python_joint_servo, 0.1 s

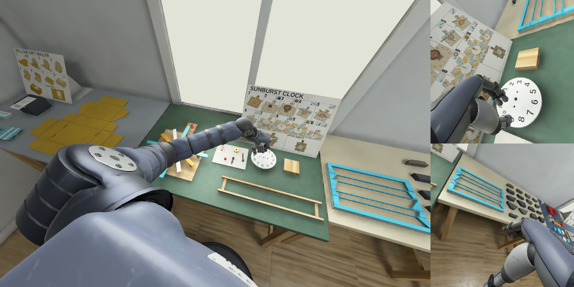R joints -34 47 50 126 64 -78 0, 351 -481 242, 0 0 -100, 100 0 0, 96, tips 15 -12 123, 21 106 124, 4 106 125, -13 107 122, -28 104 102. L joints 30 30 -38 87 39 -58 3, 592 168 75, 1 -1 -100, -88 47 -2, 24, tips 15 -27 125, 23 -66 125, 7 -66 126, -10 -40 66, -21 -39 59. Torso joints 788. Base. Head 39 52. Camera 109 47 703, 48 39 -78, 63 -78 0
right.servo_j([-0.590, 0.821, 0.879, 2.190, 1.122, -1.360, -0.003])
right.gripper.move(0.096)
right.move_thumb(0.015, -0.012, 0.123)
right.move_index(0.021, 0.106, 0.124)
right.move_middle(0.004, 0.106, 0.125)
right.move_ring(-0.013, 0.107, 0.122)
right.move_little(-0.028, 0.104, 0.102)
left.servo_j([0.528, 0.522, -0.658, 1.518, 0.687, -1.005, 0.049])
left.gripper.move(0.024)
left.move_thumb(0.015, -0.027, 0.125)
left.move_index(0.023, -0.066, 0.125)
left.move_middle(0.007, -0.066, 0.126)
left.move_ring(-0.010, -0.040, 0.066)
left.move_little(-0.021, -0.039, 0.059)
torso.move(0.788)
base.move(0.000, 0.000, 0.000)
head.move(0.682, 0.899)

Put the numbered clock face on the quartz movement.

right.servo_j([-0.591, 0.820, 0.881, 2.194, 1.122, -1.361, -0.002])
left.servo_j([0.551, 0.437, -0.686, 1.451, 0.603, -0.990, 0.091])
left.move_thumb(0.015, -0.028, 0.125)
left.move_ring(-0.010, -0.041, 0.065)
left.move_little(-0.021, -0.039, 0.058)
